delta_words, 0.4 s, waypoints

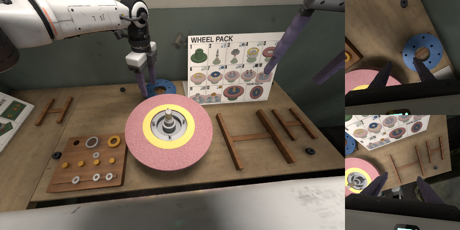R 290 179 255, 0 100 0, 93 0 -36, 96. L -102 367 414, 0 100 -2, 35 1 94, 72. Base. Head -5 54. Camera 481, 0 81 59, 100 0 0

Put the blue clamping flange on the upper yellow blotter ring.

R right 0 tipaway 0 L right 24 down 51 away 21 tipaway 1 ccw 5 B500500500 E500500
